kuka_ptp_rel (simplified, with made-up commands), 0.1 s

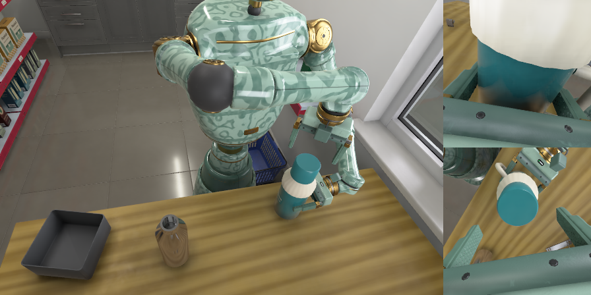R joints 114 6 -98 94 -103 100 -75, 400 39 317, 0 0 -100, 76 65 0, 110. L joints 30 27 -46 76 144 -82 105, 397 36 89, -21 -96 -18, -98 21 0, 93. Torso joints 379. Base. Camera 716 -397 817, -61 30 -73, 39 92 5

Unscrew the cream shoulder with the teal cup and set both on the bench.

R: PTP_REL {A1 -0.28, A2 0.01, A3 0.21, A4 -0.11, A5 -0.36, A6 0.30, A7 5.84}
L: GRIP(82.9)
